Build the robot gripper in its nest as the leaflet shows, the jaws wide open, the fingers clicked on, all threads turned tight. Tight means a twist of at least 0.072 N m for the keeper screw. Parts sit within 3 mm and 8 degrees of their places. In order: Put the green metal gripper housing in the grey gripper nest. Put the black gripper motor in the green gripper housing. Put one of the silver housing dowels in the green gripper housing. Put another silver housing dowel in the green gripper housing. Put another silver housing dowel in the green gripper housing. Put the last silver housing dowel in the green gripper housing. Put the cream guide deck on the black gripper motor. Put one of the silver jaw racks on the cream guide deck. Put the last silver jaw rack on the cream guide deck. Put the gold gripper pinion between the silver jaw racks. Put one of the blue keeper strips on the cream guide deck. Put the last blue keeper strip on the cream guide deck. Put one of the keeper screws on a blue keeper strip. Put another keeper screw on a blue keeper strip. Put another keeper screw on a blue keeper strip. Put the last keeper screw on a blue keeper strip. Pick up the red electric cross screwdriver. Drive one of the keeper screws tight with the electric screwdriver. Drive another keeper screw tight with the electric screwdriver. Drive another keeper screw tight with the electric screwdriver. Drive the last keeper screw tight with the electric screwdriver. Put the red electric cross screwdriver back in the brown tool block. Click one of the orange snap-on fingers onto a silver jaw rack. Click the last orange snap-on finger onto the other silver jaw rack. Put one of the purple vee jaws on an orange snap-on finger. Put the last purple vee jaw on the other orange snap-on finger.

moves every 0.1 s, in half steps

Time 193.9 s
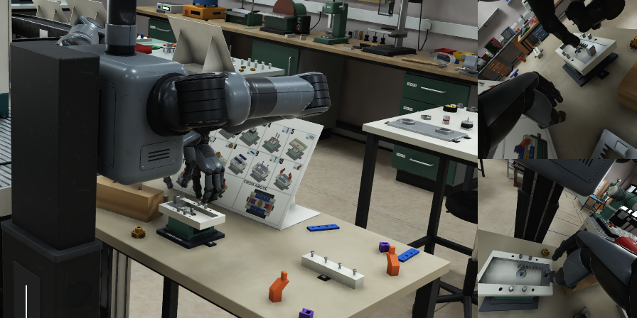C517 R472651686504598479410495457013t517526623i525566625m506544575r487540567e545580648 L488670715499600499434500575019t517471623i525436625m506436625r487459567e402573749

R515496516502510502500 L488480514500492500500
R528500531504524501500 L475470531500482500500
R539506548506536501500 L462460548500474500500
R541512560508544499500 L451454564500466500500
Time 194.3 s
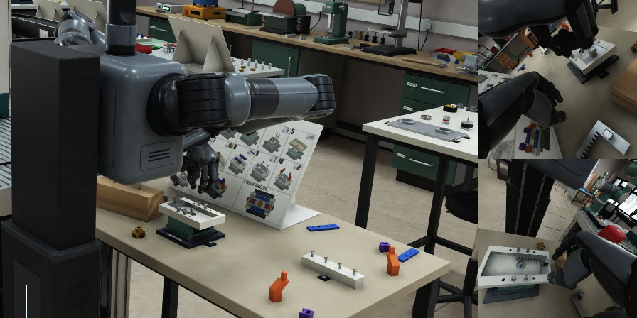C517 R478651693500598482404495473015t517525623i525568625m506544575r487540567e548581644 L483663721499600499425500566019t517471623i525436625m506436625r487459567e392569746

R536516565510550498500 L446450571500460500500
R522520563510552498500 L443450576500458500500
R507522560510552498500 L443452576500460500500
R490522557509552496500 L440454574500460500500
